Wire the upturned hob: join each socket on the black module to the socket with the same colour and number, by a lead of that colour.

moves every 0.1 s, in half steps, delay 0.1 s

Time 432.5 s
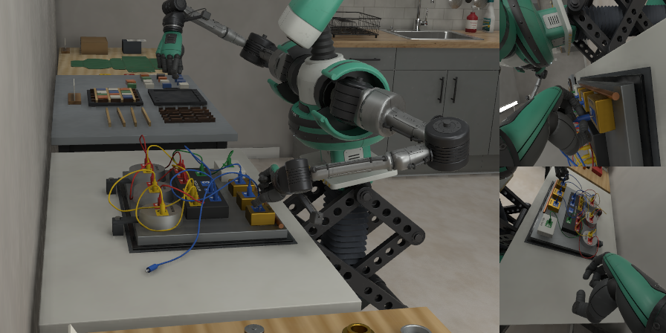C517 R452606826511598519489521403011t517528606i517566608m507543574r490540566l478539559e512588877 L513650676429558539456506410001t517465607i518442608m507457574r490460566l479461559e613602645

Lt501497497i501506497m500500497r500500497l500500498
Lt501493496i502508495l501500497
Lm500500497
Lt500492497i501508497m500500497r500500497l501499498
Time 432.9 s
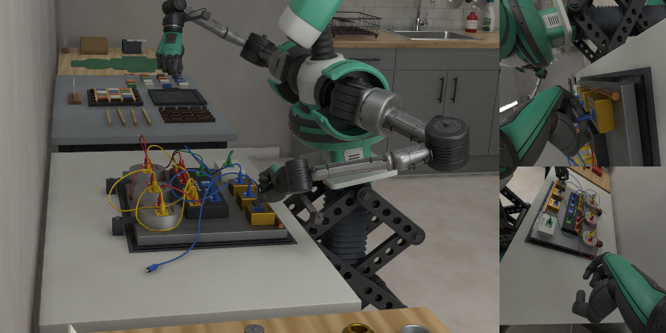C517 R452606826511598519489521403011t517528606i517566608m507543574r490540566l478539559e512588877 L513650676429558539456506410000t518465606i519443607m507457572r491460563l479461557e613602645

Lt501492496m500500497l501500498
Li501508496m500500497r500500497l500500498
Lm500500497r500500497l500500498
Lt501489494i502510494m500500497l500500498
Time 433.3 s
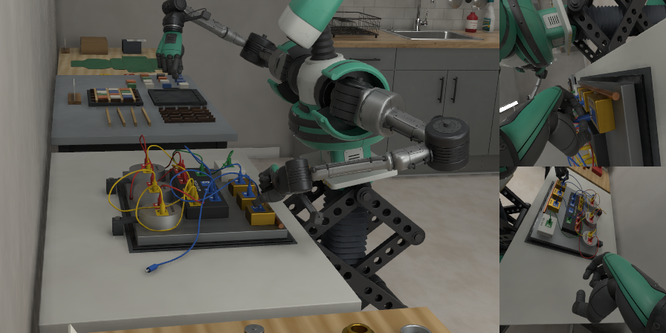C517 R452606826511598519489521403011t517528606i517566608m507543574r490540566l478539559e512588877 L513650676429558539456506410000t518465606i519444608m507456568r491460560l479460555e613602645

L501504498502500496500t502480488i504518488m500500497r499499498l500499498
L504508497504500493500t504474481i506524481m500499498
L504512496505500491500t504475482i506523482m500499498r499499498l500499499
L504514497507500490500t505474482i506524481m500499498r500499498l500499499
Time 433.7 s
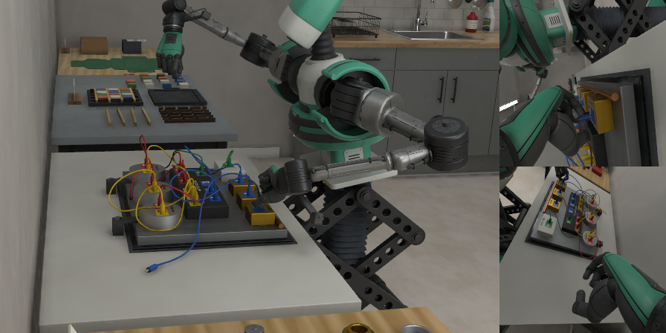C517 R452606827511598519489520403011t517528606i517566608m507543574r490540566l478539559e512588877 L513651675431560540456509410000t517464606i518443608m507456565r490459558l479459553e612602644

L504514497507500490500t505473480i506525479
L504516497505502489500r500499499l500499499
L503512499r500499499
hold
